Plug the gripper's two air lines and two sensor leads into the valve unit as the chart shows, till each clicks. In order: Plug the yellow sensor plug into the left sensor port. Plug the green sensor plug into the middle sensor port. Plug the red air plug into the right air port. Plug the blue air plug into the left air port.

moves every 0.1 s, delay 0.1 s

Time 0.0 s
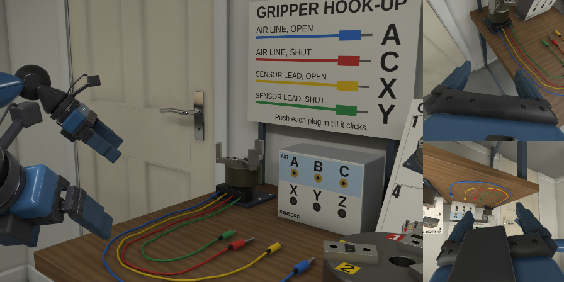C511 R453560388529565570404519522094e361527374 L445560506572568516515508401094e329528467

hold
B500498504
B501493514
B503487528
B505481541
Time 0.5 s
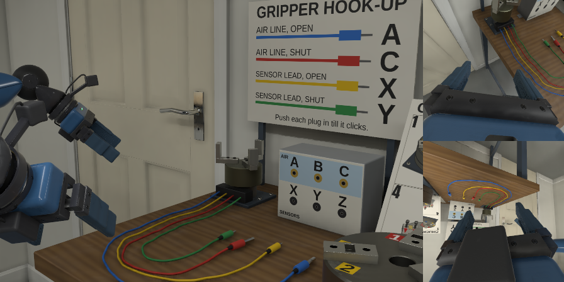C511 R455560391526565571403519518094e364527372 L441560509571568520519508402094e328528464

B507476551
B508471560
B509468567
B509467571
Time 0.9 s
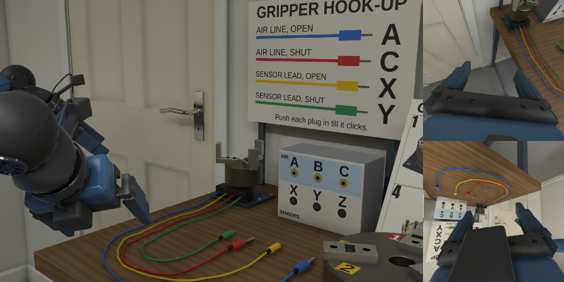C511 R465560402513565575402519500094e379527368 L431560515566568532537508407094e327528451

B509467572
B509468570
B509470565
B507474557
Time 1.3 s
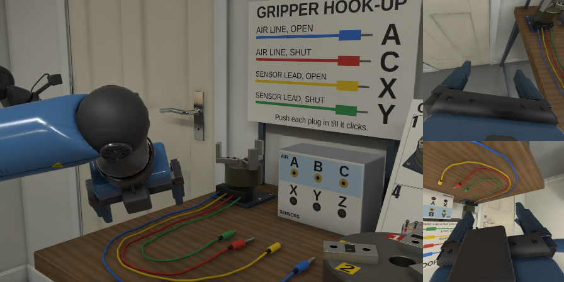C511 R473560416498565576404519481094e393527366 L417560520559568544554508416094e327528439

B505478548
B504483536
B503490523
B501496509
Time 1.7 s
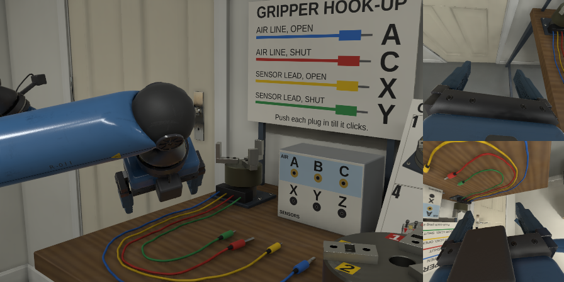C511 R477560427488565575407519468094e406527366 L408560523552568552565508424094e330528428

hold
hold
hold
hold
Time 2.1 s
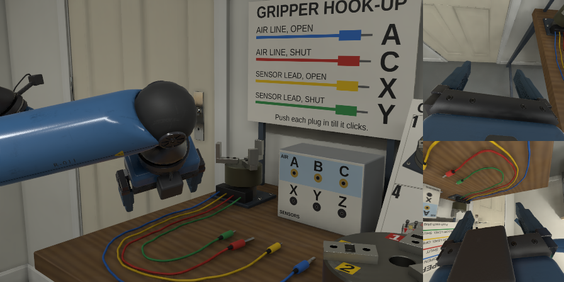C511 R477560427488565575407519468094e406527366 L407560523552568552565508424094e330528428

hold
hold
hold
hold
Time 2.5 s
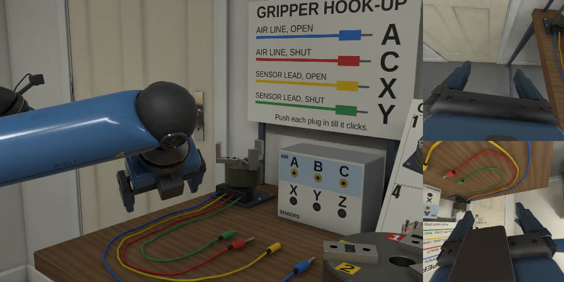C511 R477560427488565575407519468094e406527366 L407560523552568552565508424094e330528428

R509502502494497488460
R519504503488494476460
R524504503486492471460
R526504503486491469500
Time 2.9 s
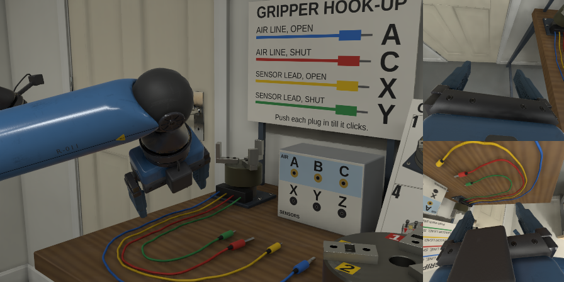C511 R482561428500575566416536459094e407527365 L407560523552568552565508424094e330528428

R527503504486489469500
R526502504486487469500
R525502505486485470460
R524502505486483471460
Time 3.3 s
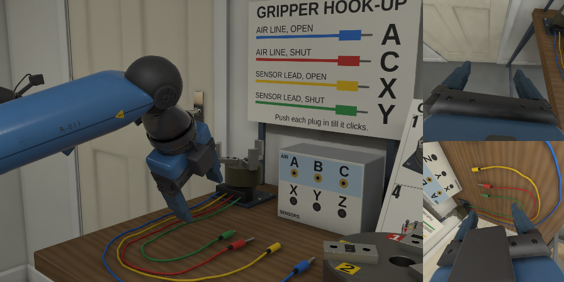C511 R494562430527582551449557435068e409528363 L407560523552568552565508424094e330528428

R524502506487480472463
R524502506487479474500
R523503506487478476500
R522503507486476477500
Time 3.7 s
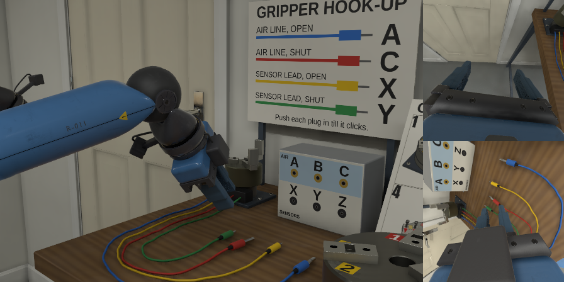C511 R506564433547576546503550414024e412528364 L407560523552568552565508424094e330528428

R521504507486474479500
R521505507486473481500
R520507506485472483500
R518507506484472485500
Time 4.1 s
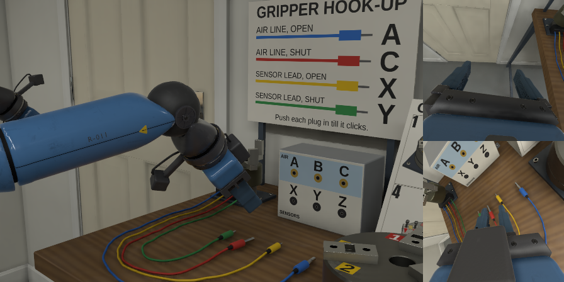C511 R515566435549572549545527415024e416528366 L407560523552568552565508424094e330528428

R517508506485474488500
R515509505487479491500
R512508504492488495500
R508506503
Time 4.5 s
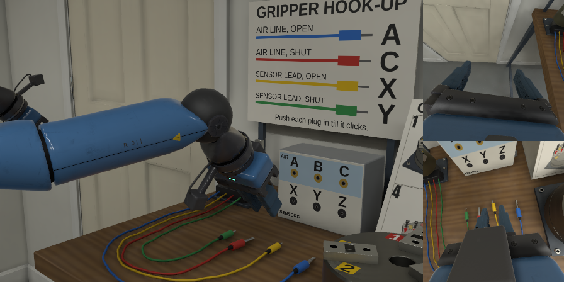C511 R523570438543575550575500434024e426528372 L407560523552568552565508424094e330528428

hold
hold
hold
R500500500
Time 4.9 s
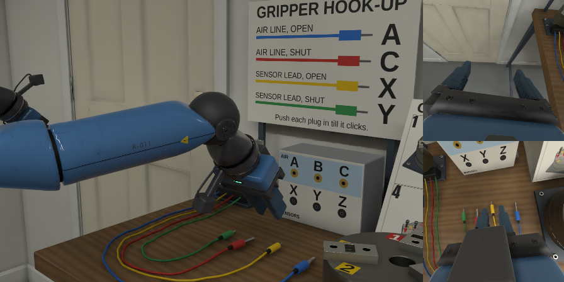C511 R523571438543575550575500434024e427528373 L407560523552568552565508424094e330528428

R501502501
R501509503
R501517507
R503526510
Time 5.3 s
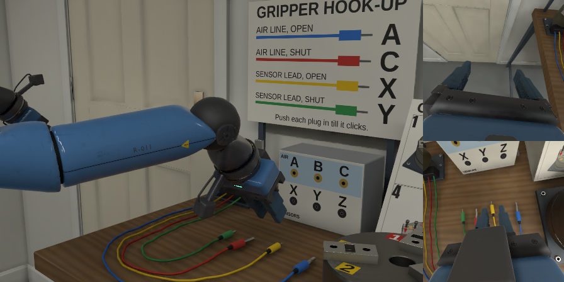C511 R524574439543575550575500434024e427528373 L407560523552568552565508424094e330528428

R503532511
R502529509
R502521506
R502514503
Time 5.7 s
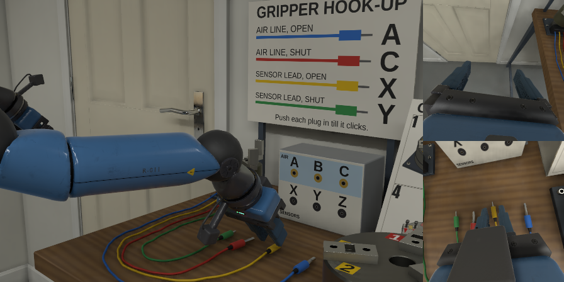C511 R525586444543575550575500434024e431528375 L407560523552568552565508424094e330528428

R501509501
R500504500
hold
hold
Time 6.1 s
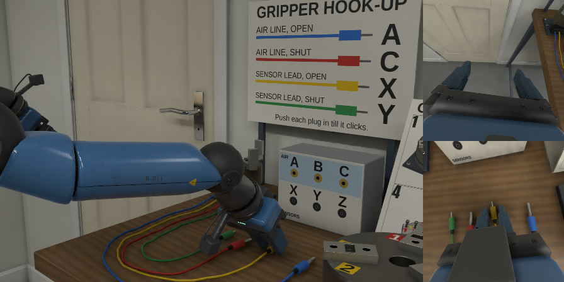C511 R526590444543575550575500434024e433527376 L407560523552568552565508424094e330528428

R500500500500499500476
hold
hold
hold
hold
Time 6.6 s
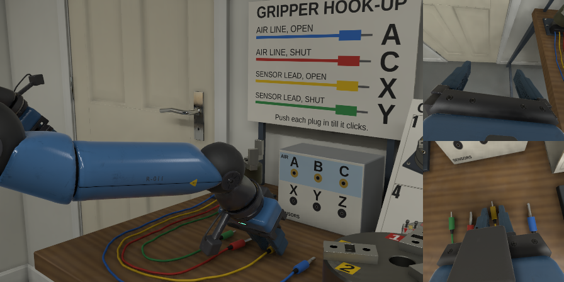C511 R526590444543575550576500435024e433527376 L407560523552568552565508424094e330528428

hold
hold
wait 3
R502491505
R504483513500501500500
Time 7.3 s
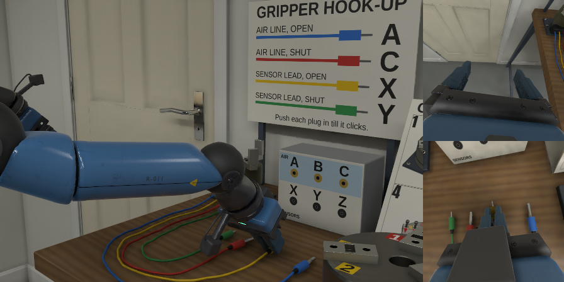C511 R526590445543575550576500435010e433527377 L407560523552568552565508424094e330528428

R506482528
R508485540500502500500
R510489546500502500500
R509492545500502500500
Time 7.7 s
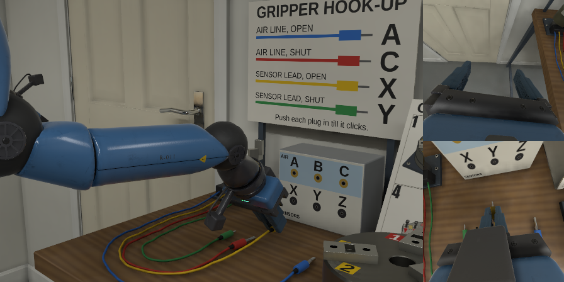C511 R528583456544575549575500433010e438526382 L407560523552568552565508424094e330528428

R509494535
R508497524
R507498515
R506498508
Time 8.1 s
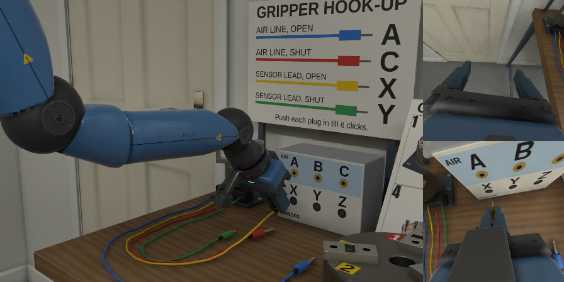C511 R533581472545575548573500432010e447522392 L407560523552568552565508424094e330528428

R504499503
hold
hold
hold
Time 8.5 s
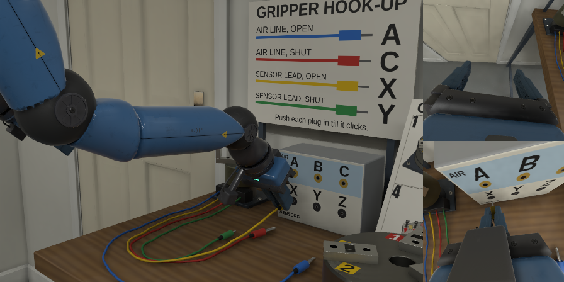C511 R534580474545575549573500432010e449520394 L407560523552568552565508424094e330528428

R500499501
R502499503
R503499504
R503499504499501501500
R503500504
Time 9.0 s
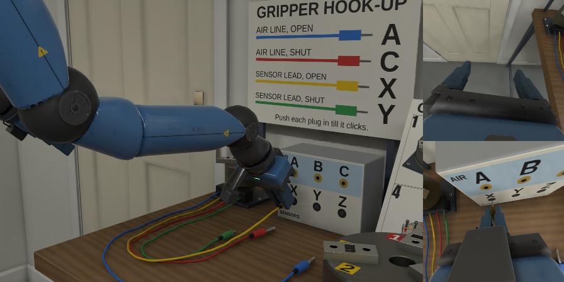C511 R535580475545575549573500432010e450520395 L407560523552568552565508424094e330528428

R503500503500500500500
R503499503
R504499504
R505499505
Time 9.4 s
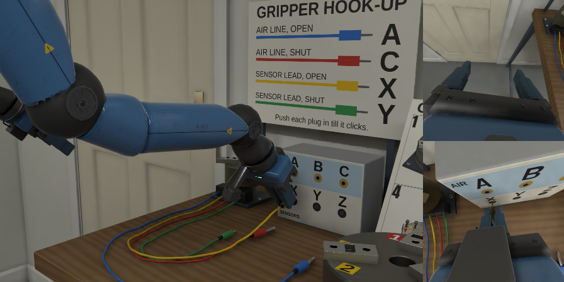C511 R536580477544576548573500432010e452518397 L407560523552568552565508424094e330528428

R506499505
R505499505
R506499506
R507499507
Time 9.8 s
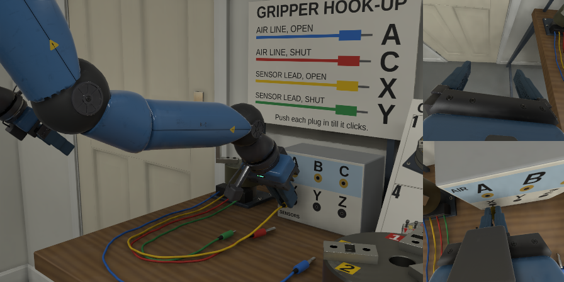C511 R537580477544576547573500432010e453517398 L407560523552568552565508424094e330528428

R508499508
R509499509
R510499509
hold
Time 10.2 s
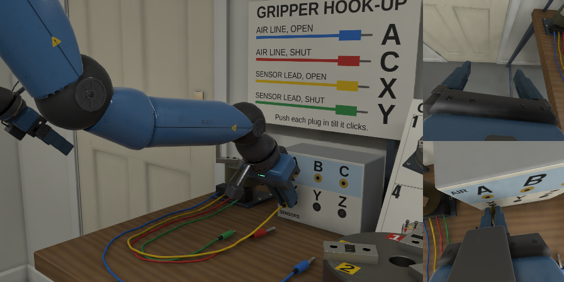C511 R537581478543577547573500432010e455516400 L406560522552567552565508424094e330528428

R508499507
R506499505
R504499504
R503499502
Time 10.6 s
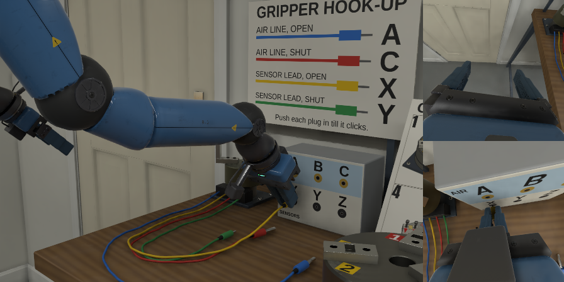C511 R537581478544577547573500432010e454517399 L407560523552568552565508424094e330528428

R502499502
hold
hold
R502499502500500500500
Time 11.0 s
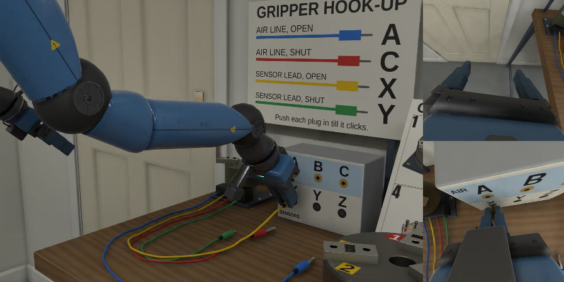C511 R537580478544576547573500432010e453517398 L407560523552568552565508424094e330528428

R502498502497500503500
R502498502495500504500
R503499503497500503500
R504499504
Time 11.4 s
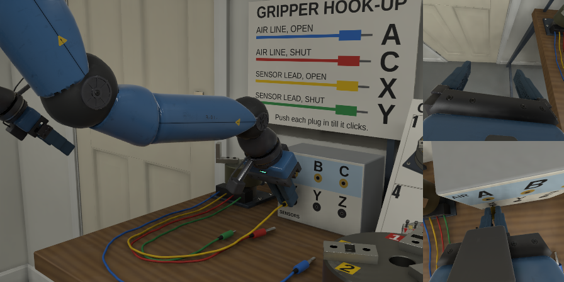C511 R537580478540581543573500432010e455516400 L407560523552568552565508424094e330528428

R505499505
R506499505
hold
hold
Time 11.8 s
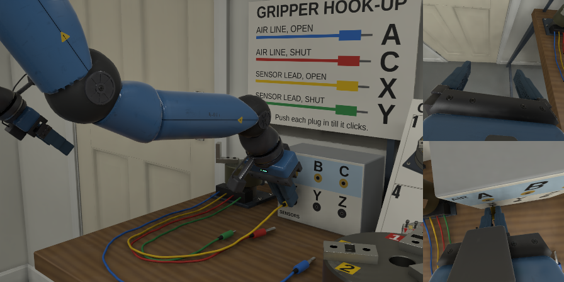C511 R537580478539582543573501432010e456515401 L407560522552568552565508424094e330528428

R506498506
R507498507501500498500
R508497508
R508497508
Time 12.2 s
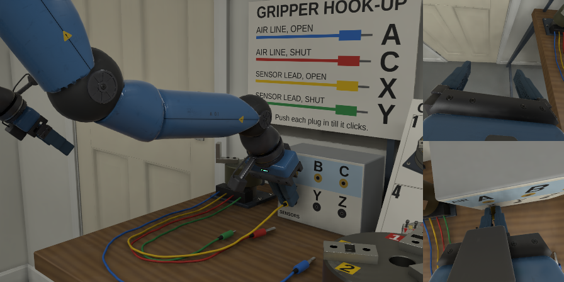C511 R538580478539582542573500432010e457514402 L407560523552568552565508424094e330528428

R508497508
hold
hold
hold
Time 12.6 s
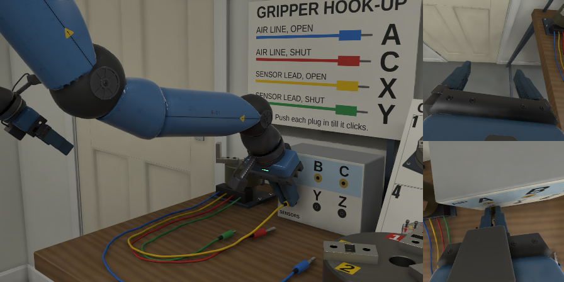C511 R538580478539582542573500432010e458514403 L407560522552568552565508424094e330528428

R506497506
R504498503
R501499501
R499499499
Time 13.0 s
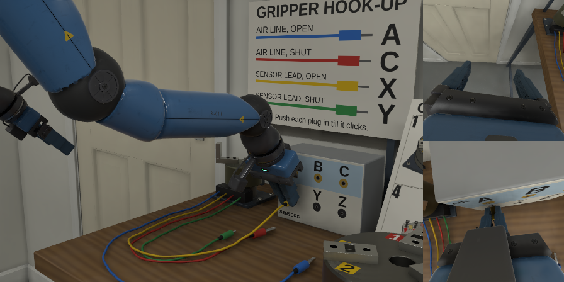C511 R538580478540581543573500432010e457515402 L407560523552568552565508424094e330528428

R499499499
hold
hold
hold
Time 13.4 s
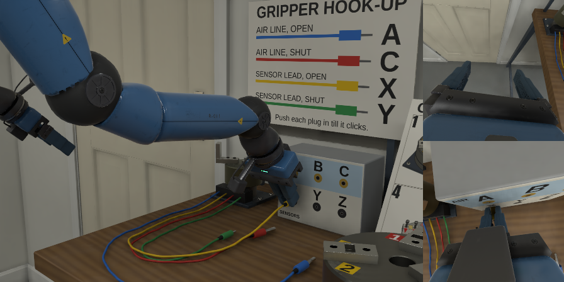C511 R538580478540581543573500432010e456515401 L407560523552568552565508424094e330528428

R499499499500500500514
hold
hold
hold
R499499499
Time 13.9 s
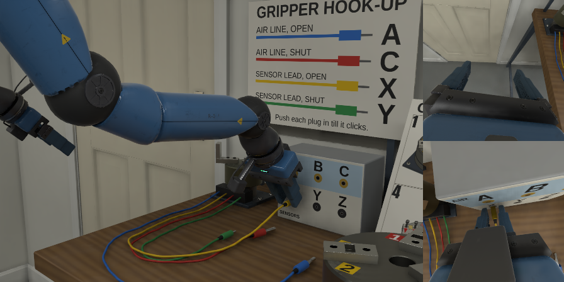C511 R538580478540581543573500432024e456515401 L407560523552568552565508424094e330528428

R495492495
R488484490
R476483482
R465487476501500499500
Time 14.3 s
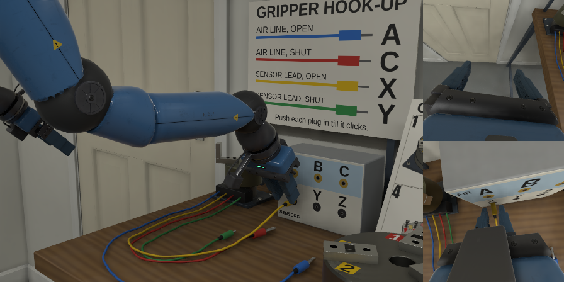C511 R535577476540581543573500432024e452518398 L407560523552568552565508424094e330528428

R458493474503500498500
R456498474503500497500
R457500474503501497500
R459500476503501497500
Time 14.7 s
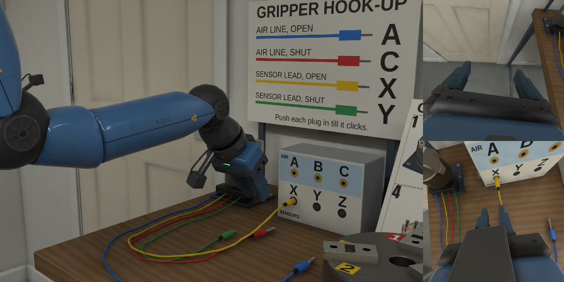C511 R518573465543578545573500432024e435526383 L407560523552568552565508424094e330528428

R467500481502500498500
R475500486
R484500491
R490501494
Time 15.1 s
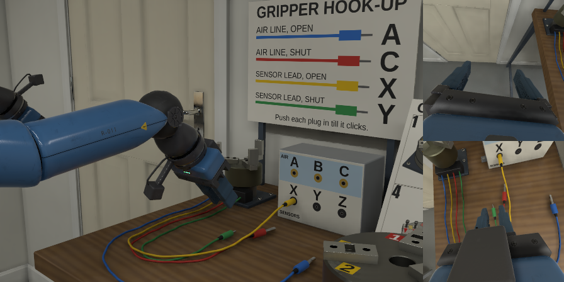C511 R502573456545576547573500431024e420529369 L407560523552568552565508424094e330528428

R495501497
hold
hold
R502508503
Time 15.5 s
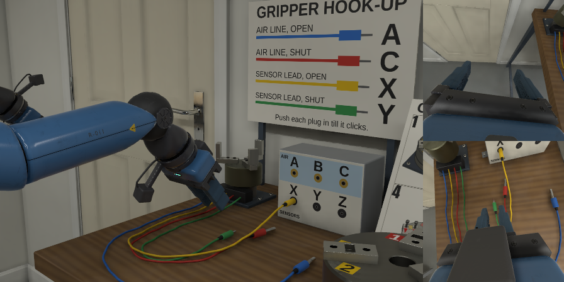C511 R500573454545576547573500431024e419529368 L407560523552568552565508424094e330528428

R505516506
R508524509500499500500
R510528510
R508525507500499500500
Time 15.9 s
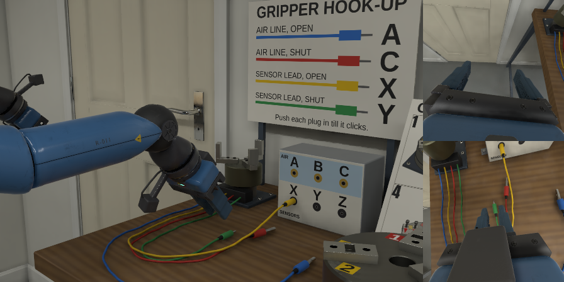C511 R502579457545576548573500432024e422529370 L407560523552568552565508424094e330528428

R504518504
R502513502
R501509501
hold
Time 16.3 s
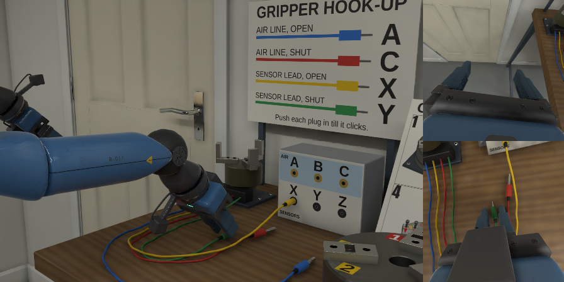C511 R505589459544576548574500432024e425528374 L407560523552568552565508424094e330528428

hold
R500500500500500500476
hold
hold
hold
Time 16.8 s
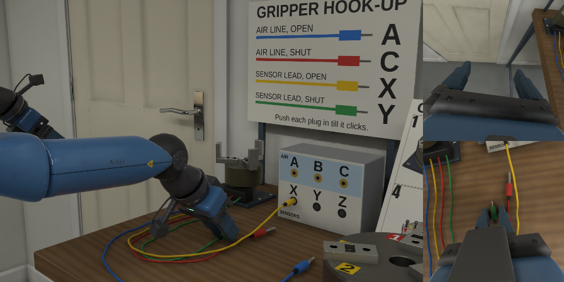C511 R505590459545576548574500432024e425528374 L407560523552568552565508424094e330528428

hold
hold
hold
hold
R501490501
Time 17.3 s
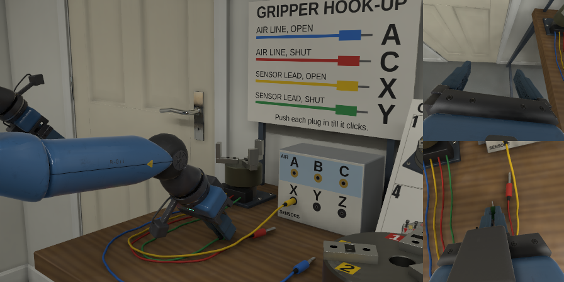C511 R505590459545576548574500432010e425528374 L407560523552568552565508424094e330528428

R504480502
R513474502
R524471501
R536478501
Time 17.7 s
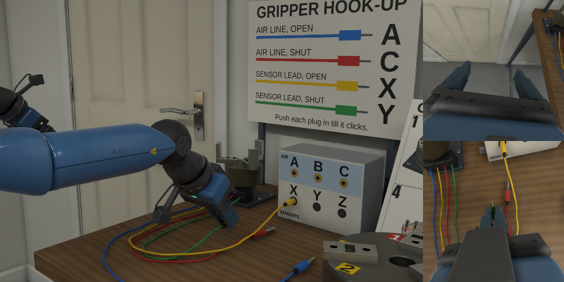C511 R509581460545576548574500432010e428528376 L407560523552568552565508424094e330528428

R544489500
R546495500500501500500
R546497500
R543501502
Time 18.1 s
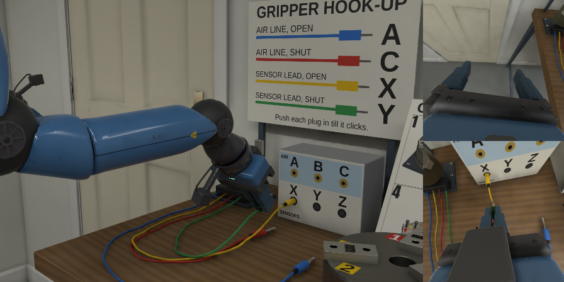C511 R526576460544576548574500432010e437526382 L407560523552568552565508424094e330528428

R537505504
R525508507
R513510509
R507507509
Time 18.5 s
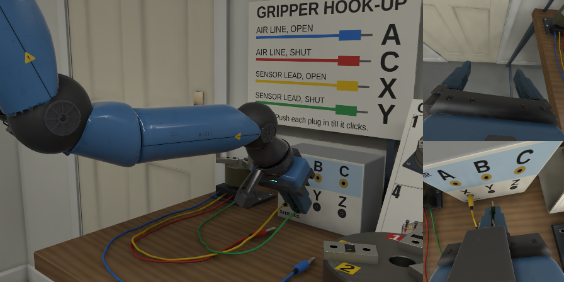C511 R542579463545576548573500432010e452520391 L407560523552568552565508424094e330528428

R505502507
hold
hold
R500500500
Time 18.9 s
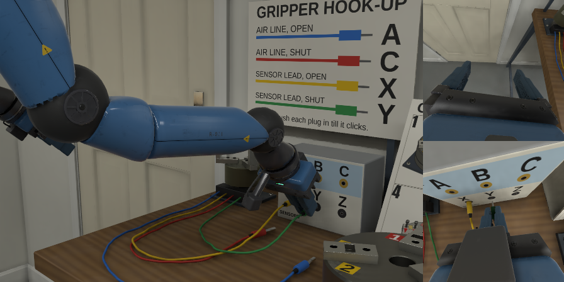C511 R544580465545575548573500432010e454519392 L407560523552568552565508424094e330528428

hold
hold
hold
R501499502
R502499503501500500500
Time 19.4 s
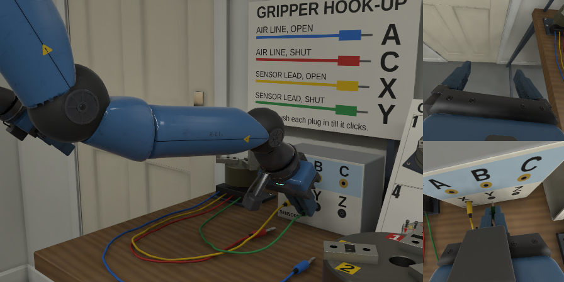C511 R545580465545575548573500432010e454519393 L407560523552568552565508424094e330528428

R503499504
R504499503
R503499504
R503500504
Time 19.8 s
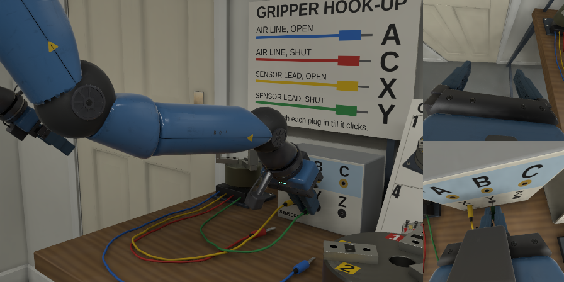C511 R546580467545575548573500432010e455518394 L407560523552568552565508424094e330528428

R504499504
R505499505
R506499506
R506499506
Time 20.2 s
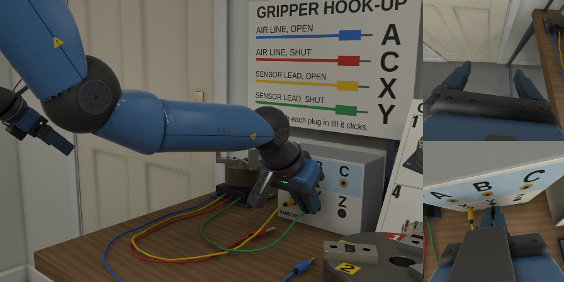C511 R547580468544576548573500432010e457517395 L407560523552568552565508424094e330528428

R507498507
R508498508
R509498509
R509497509
